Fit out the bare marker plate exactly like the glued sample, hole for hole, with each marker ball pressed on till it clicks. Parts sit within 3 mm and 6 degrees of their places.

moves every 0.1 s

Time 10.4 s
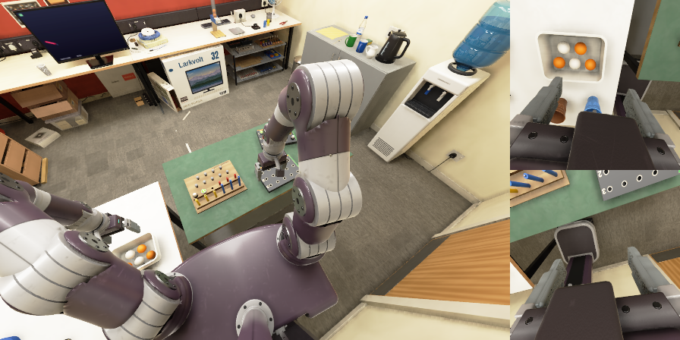C556 R517654348500600499593500538094e527539310 L373680293500600500592500539094e397559277

R501499499 L501499499
B503498506
B510493521
B519488537
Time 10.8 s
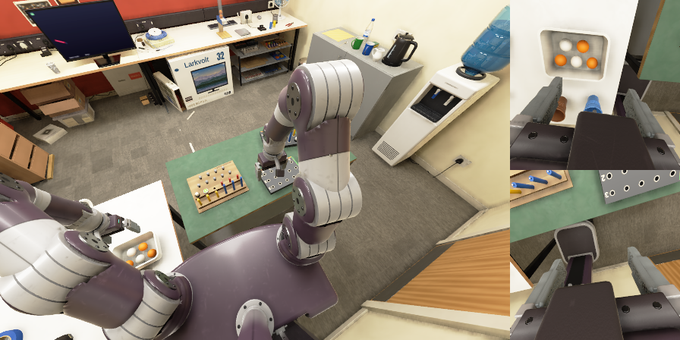C555 R517653349500600500593500538094e527539311 L373680294500600500592500539094e398559279

B523485545
B521486542
B513491527
hold
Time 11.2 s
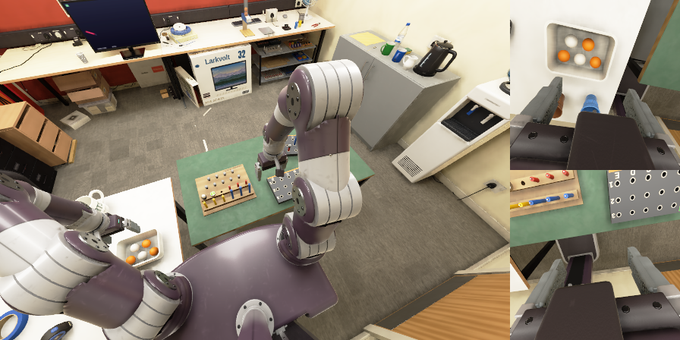C556 R517654347500600499593501538094e526539308 L373680292500600499592500539094e397559275

hold
hold
hold
hold
